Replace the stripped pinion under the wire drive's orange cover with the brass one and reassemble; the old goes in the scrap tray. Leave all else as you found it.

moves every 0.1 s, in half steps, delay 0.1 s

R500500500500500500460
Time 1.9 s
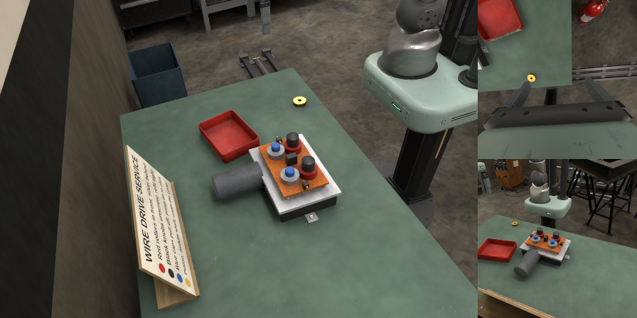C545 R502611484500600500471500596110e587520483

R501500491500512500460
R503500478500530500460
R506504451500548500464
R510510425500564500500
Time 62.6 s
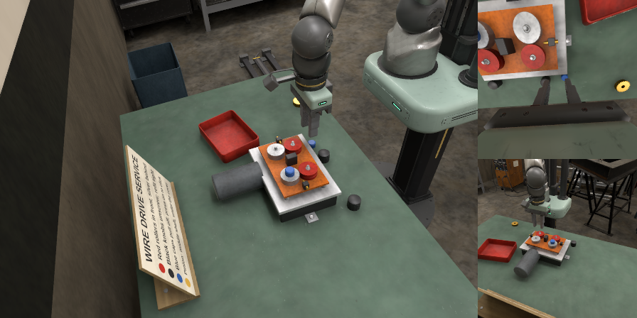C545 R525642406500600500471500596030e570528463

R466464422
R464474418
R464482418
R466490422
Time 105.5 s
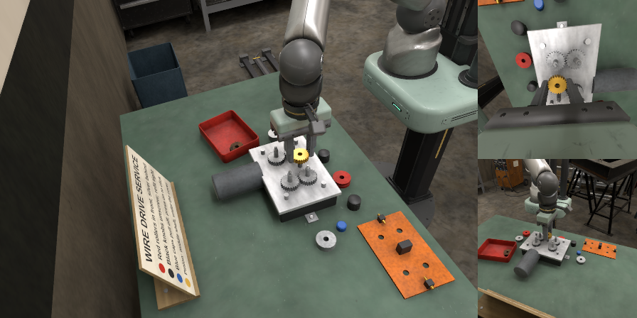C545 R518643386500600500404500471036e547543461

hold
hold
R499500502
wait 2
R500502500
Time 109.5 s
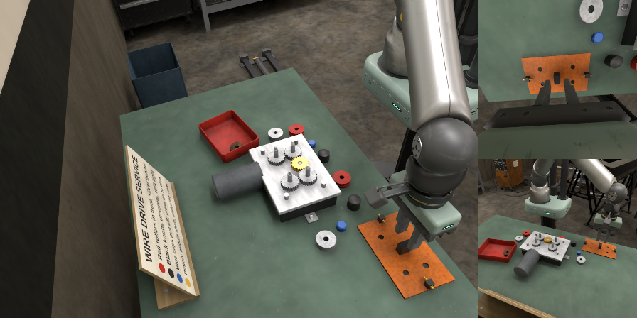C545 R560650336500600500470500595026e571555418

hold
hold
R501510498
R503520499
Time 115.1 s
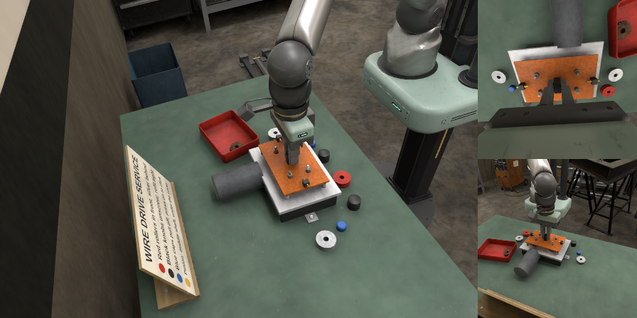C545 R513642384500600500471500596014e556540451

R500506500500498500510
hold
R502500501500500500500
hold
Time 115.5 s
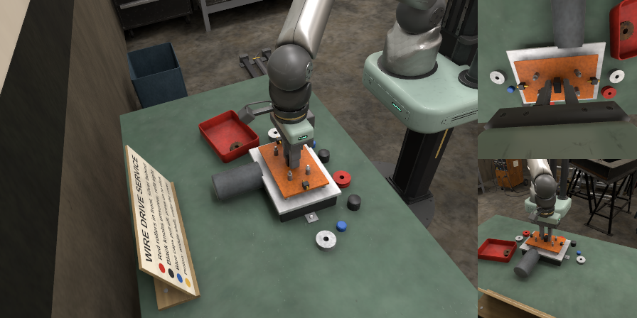C545 R513643384500600500470500595024e556541451

hold
R500494500
R500484500
R500472500
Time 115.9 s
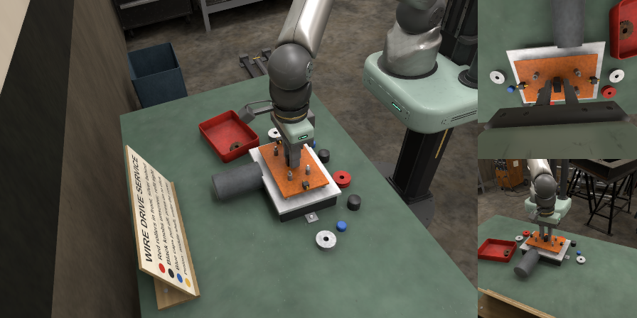C545 R513643384500600500470500595024e556540451

R499464504500500500529
R495462526
R491468549
R486484578
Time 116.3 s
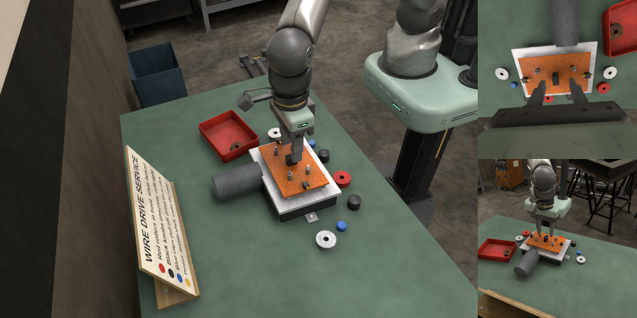C545 R513636386500600500470500595053e559537454

R483502597
R482518606
R482530601
R485544591
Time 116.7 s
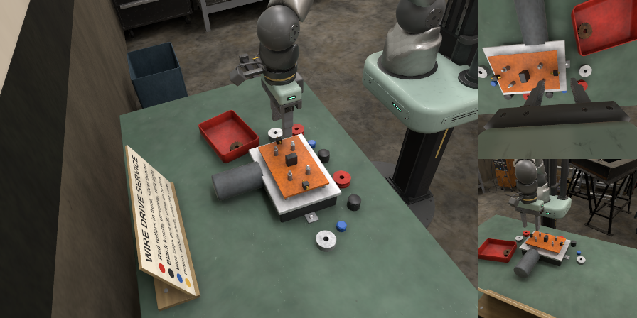C545 R510635406500600500470500596053e563532464

R488556579
R492558555
R495554533
R497542515
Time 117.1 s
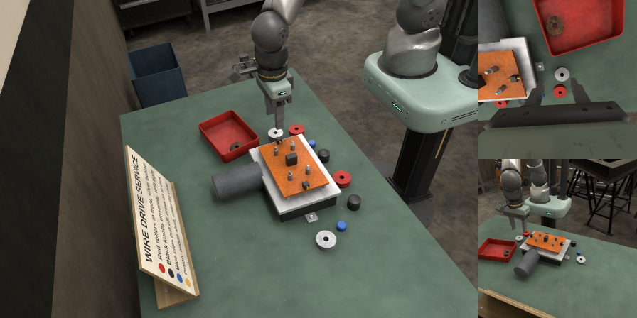C545 R507646423500600500470500595053e561532470

R498526506
R499512502
hold
hold
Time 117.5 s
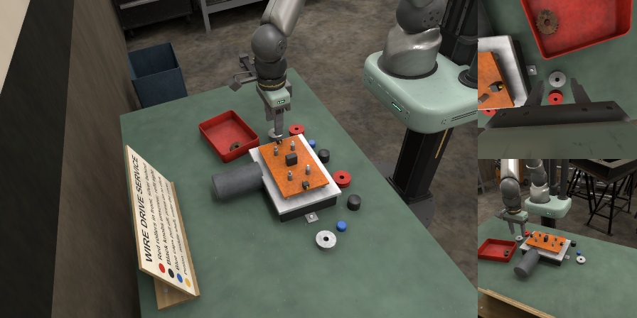C545 R506653425500600500470500595053e557534469

hold
R501508498
R501520498
R500530500
R500534500e478514497
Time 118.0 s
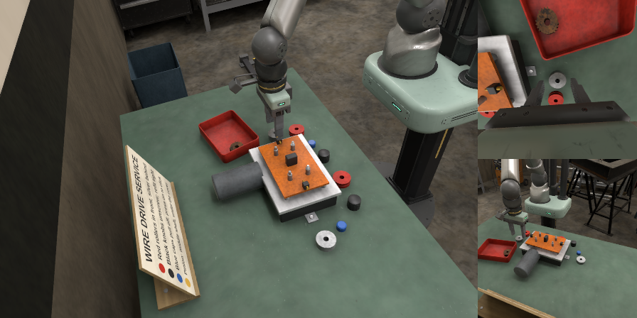C545 R506655425500600500470500595053e556535469

R501526498e484512499
R500512500e494506498
R500506500e497502498
R500506500e497502498
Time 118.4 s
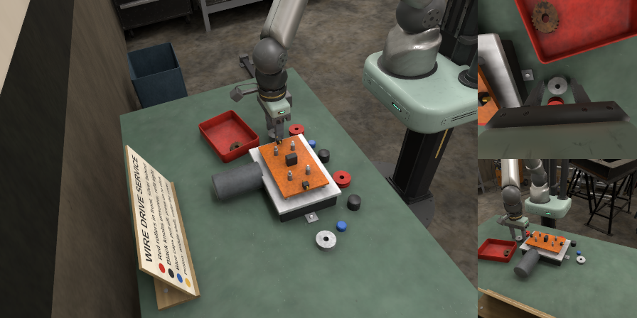C545 R507660425500600500470500595053e553537468

Re498502499
hold
R500498500500500500460
R500500500500500500460
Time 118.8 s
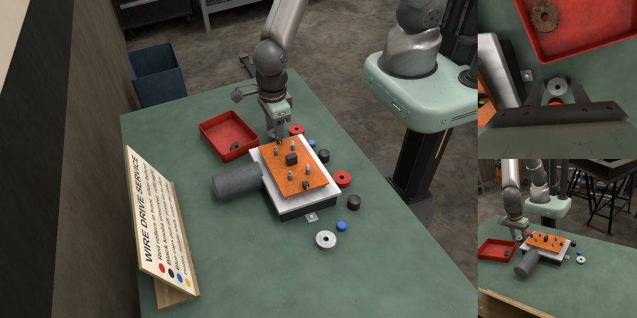C545 R507661425500600500470500595053e553537468

R500500500500500500460
R500500500500500500490
R500500500500500500490
R500500500500500500490
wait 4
R500482500
R499462497
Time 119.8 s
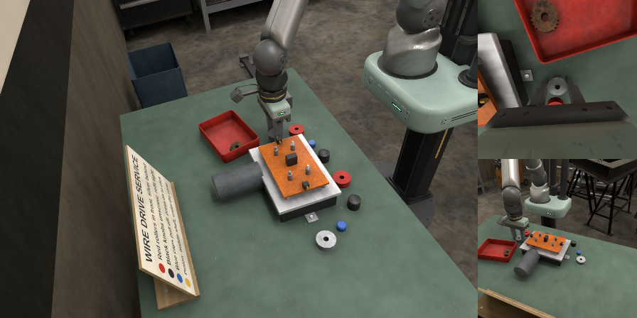C545 R507661425500600500470500596039e553537468

R499438490
R497422476500502500500
R498418456500504500500
R497426436500504500500
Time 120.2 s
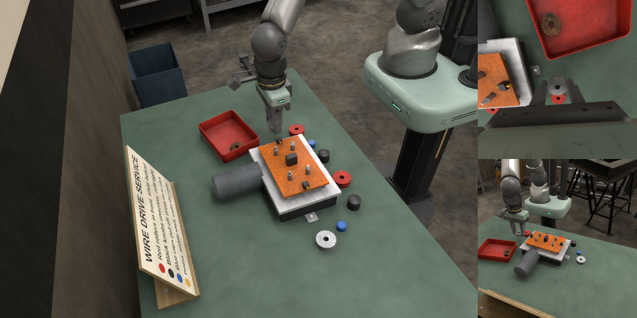C545 R506649422500600500471500596039e559533469

R496440420500504500500
R496454416500506500500
R496470416500506500500
R496484423500504500500
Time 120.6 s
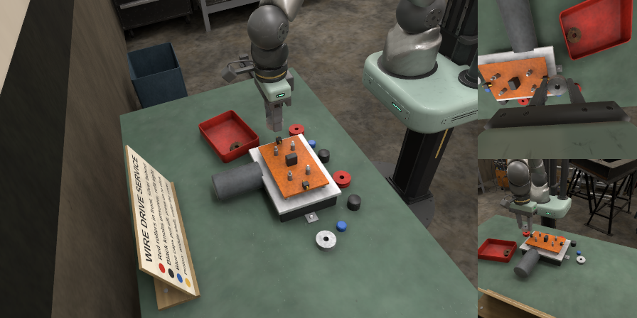C545 R506635406500600500475500597039e561533464

R497504440500504500500
R498516460
R499518480
R499512494
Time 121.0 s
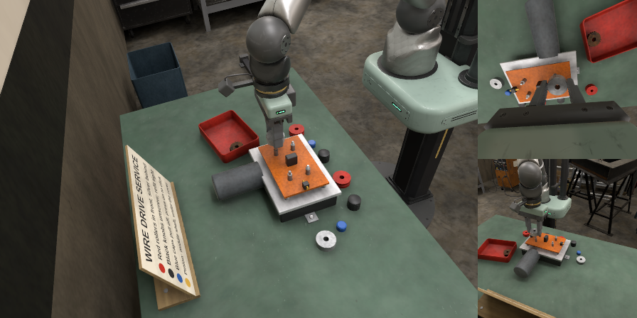C545 R505635393500600500477500597039e557538456

R500506500
hold
hold
hold
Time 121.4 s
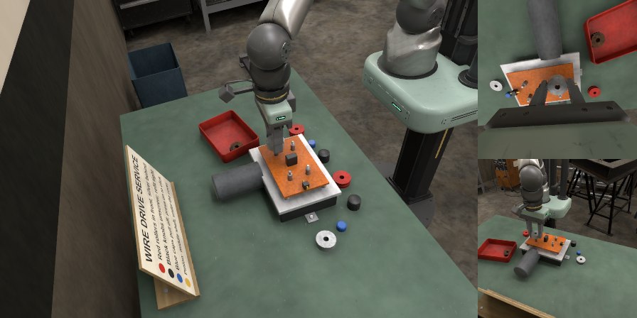C545 R505637392500600500477500597039e556538455

R500500500
R500502500
R500506500
R500510500
R500510500
R502510501
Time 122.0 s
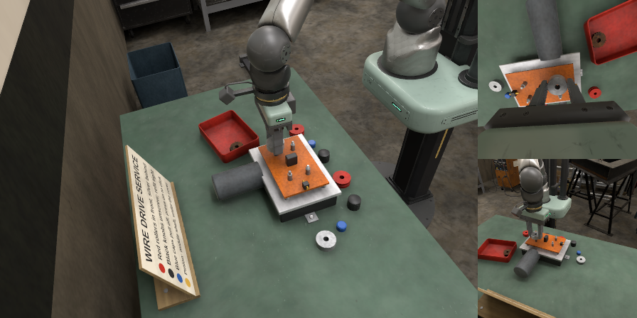C545 R505638392500600500477500597039e556539455

R502510501
R500510500e491504503
R500510500
R500510500
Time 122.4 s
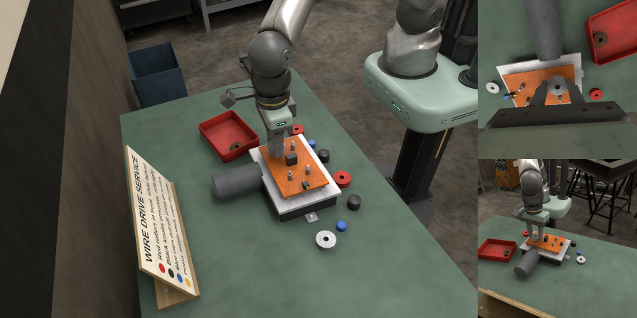C545 R505641392500600500477500597039e555540455

R500510500
R500512500
R500510500
R500506500500500500510
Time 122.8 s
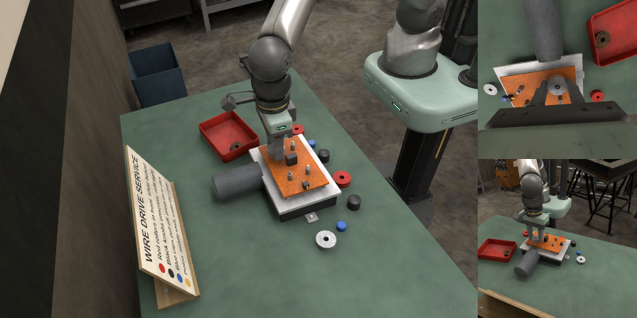C545 R505643392500600500477500597039e553540454

R500502500500500500507
hold
hold
hold
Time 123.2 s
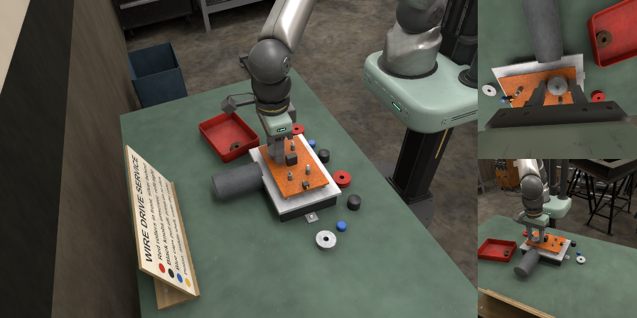C545 R505644392500600500477500597046e553541454

hold
R500492500
R500482500
R500468500
R501458498500500500506
R509454480
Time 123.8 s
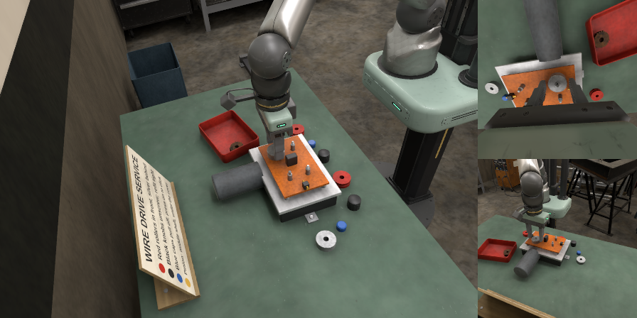C545 R505640392500600500477500597046e555539455

R520460453500498500500
R531476425
R537492409500496500500
R541508403500496500500
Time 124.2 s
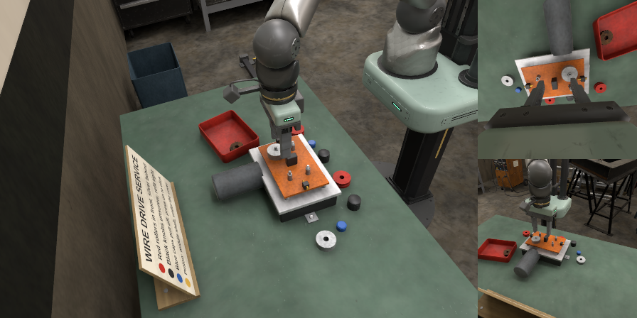C545 R509632383500600500476500597052e557539451

R541518403500496500500
R541528403500496500500
R538538407500496500500
R534548417500496500500
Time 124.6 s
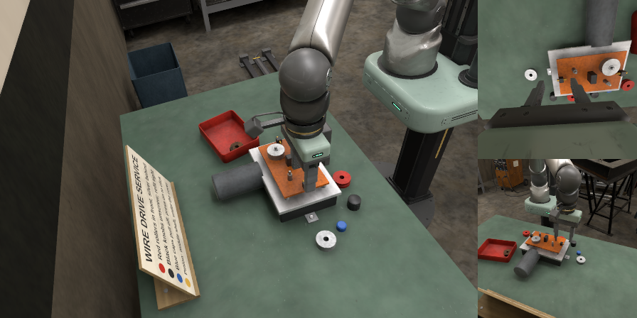C545 R518635361500600500473500596052e557547437

R530556426
R523556448497498501500e493546459
R514552468
R504538486
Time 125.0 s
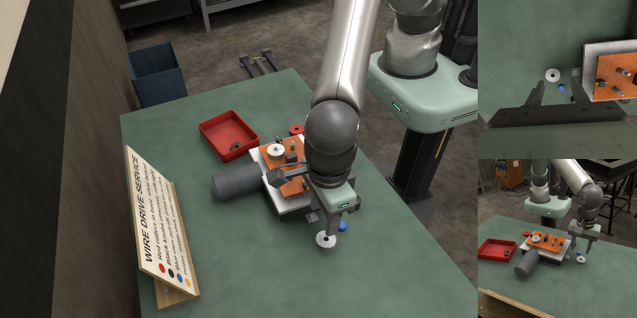C545 R525647345500600501471499596052e556559425

R502524494
R500512500
hold
hold
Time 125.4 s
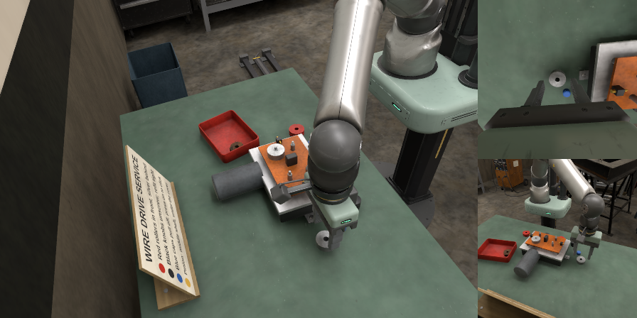C545 R525653343500600500471500596052e556562422

hold
R500508500
R501520498
R500530500
R500534500
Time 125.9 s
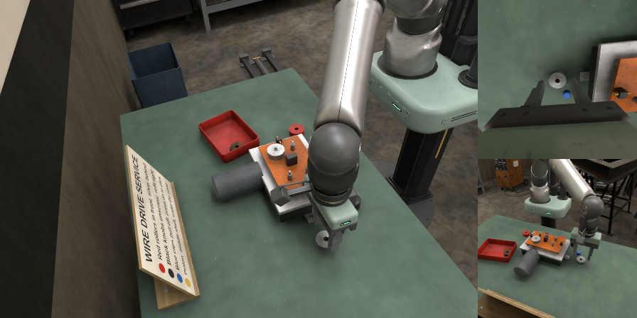C545 R525655343500600500471500596052e555563422

R500526500
R500514500
R500506500
R500504500
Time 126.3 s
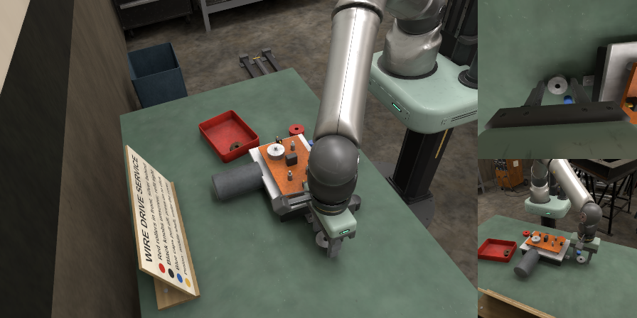C545 R525660343500600500471500596052e554565421

R500502500
R500500500500500500460
R500500500500500500460
R500500500500500500460
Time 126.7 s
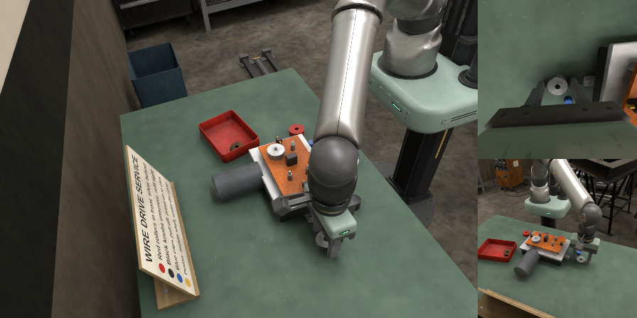C545 R525661343500600500471500596048e554565421

R500500500500500500490
R500500500500500500490
R500500500500500500490
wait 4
R500492500
R499480502
R496454507500498500500
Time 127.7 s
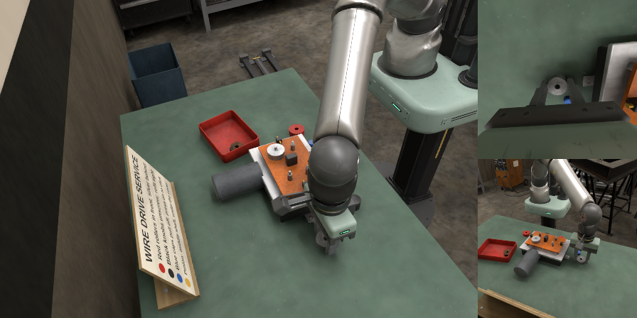C545 R525660343500600500471500596039e555565421

R492428516
R483414537500498500500
R475414555500496500500
R466424569501496498500
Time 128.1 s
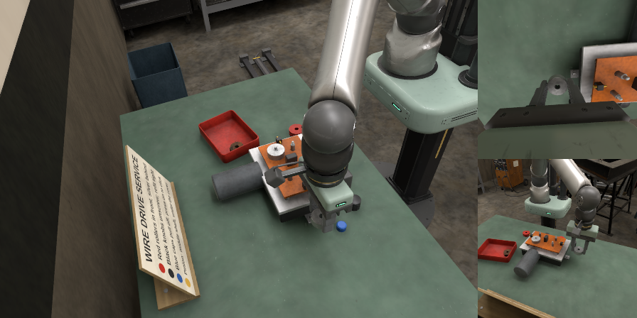C545 R522644349500600499469500595039e556557426

R462436578503494499500
R460456581502494501500e494460563
R463476576500494500500
R471502558
